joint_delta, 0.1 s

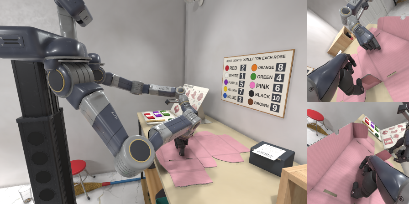R joints 34 48 -72 74 75 -70 -57, 489 -58 -1, 1 0 -100, 9 100 0, 29, tips 16 16 107, 16 77 107, 6 44 74, -10 40 66, -21 39 60. L joints 24 71 -82 46 118 -65 -88, 605 68 72, 13 -19 -97, 6 98 -19, 25, tips 15 -20 105, 16 -78 107, 6 -44 74, -10 -40 66, -21 -39 59. Torso joints 568. Base. Camera 229 -733 414, 19 96 -21, 98 -20 -2

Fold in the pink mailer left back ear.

R495497496488497503494502t500500499i499504503m500500500l500500500 L451491471490487554528501t501502501i500500500m500500499r500500501l500500500 T497 B500500500
